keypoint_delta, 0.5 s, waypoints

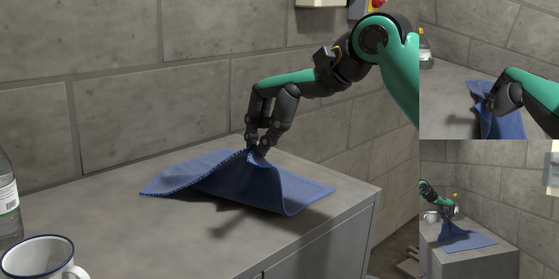R 92 265 673, -30 95 -5, -57 -14 81, 0, tips 20 51 153, 24 71 155, 9 56 78. Camera 400, 0 35 94, 100 -1 0

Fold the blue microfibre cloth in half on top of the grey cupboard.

R556521539468485474467484473t503525490i505474489m500500500
